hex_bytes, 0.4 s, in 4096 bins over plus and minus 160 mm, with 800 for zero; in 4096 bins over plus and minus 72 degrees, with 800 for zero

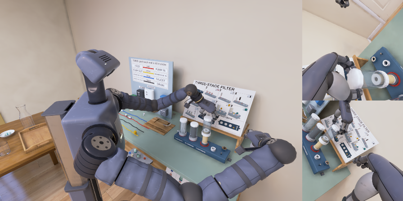R 426 482 516, 25 91 34, 12 -38 92, 96, tips 15 -12 123, 21 106 124, 4 106 125, -13 107 122, -28 104 102. L 341 499 808, 23 93 30, -79 0 61, 45, tips 15 -16 124, 24 -76 125, 6 -75 125, -10 -42 56, -22 -41 51. Base. Camera 742, -1 41 91, 100 3 0

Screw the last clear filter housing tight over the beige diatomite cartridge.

8008008008008008000008008008008008008008008008008008008008008008008F47FDA58800800800AF380A7FF80D7ED80D7F98008008007FD7F2800800800800800800800
